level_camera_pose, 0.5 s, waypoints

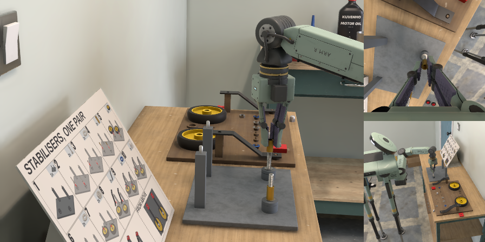R 206 437 1258, 0 100 0, 97 0 22, 13. Base. Camera 551, 0 30 95, 100 0 0
R551609565500600500597500522013 B500500500

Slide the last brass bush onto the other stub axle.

R551619565500600500597500522008
